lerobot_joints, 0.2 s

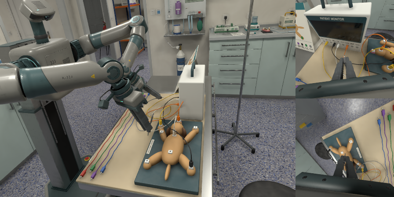R joints 110 53 -109 97 99 -64 -15, 690 -302 224, 29 23 -93, -83 54 -12, 11. L joints 107 18 -127 124 52 -87 -42, 621 144 128, 64 30 -71, 42 -91 0, 11. Torso joints 685. Base. Camera 899 -871 641, -29 85 -44, 96 27 -10
{"right_j1.pos": 109.7, "right_j2.pos": 52.8, "right_j3.pos": -108.5, "right_j4.pos": 97.5, "right_j5.pos": 99.5, "right_j6.pos": -64.4, "right_j7.pos": -15.4, "right_grip.pos": 8, "left_j1.pos": 107.5, "left_j2.pos": 17.5, "left_j3.pos": -126.7, "left_j4.pos": 123.6, "left_j5.pos": 52.4, "left_j6.pos": -86.6, "left_j7.pos": -41.5, "left_grip.pos": 8, "t1.pos": 684.9, "forward.pos": 0.0, "left.pos": 0.0, "turn_left.pos": 0.0}

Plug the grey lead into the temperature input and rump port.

{"right_j1.pos": 102.8, "right_j2.pos": 54.0, "right_j3.pos": -106.1, "right_j4.pos": 94.5, "right_j5.pos": 99.5, "right_j6.pos": -51.9, "right_j7.pos": -14.7, "right_grip.pos": 0, "left_j1.pos": 106.7, "left_j2.pos": 17.8, "left_j3.pos": -127.9, "left_j4.pos": 120.1, "left_j5.pos": 45.8, "left_j6.pos": -78.3, "left_j7.pos": -50.4, "left_grip.pos": 0, "t1.pos": 684.4, "forward.pos": 0.0, "left.pos": -0.1, "turn_left.pos": 0.0}
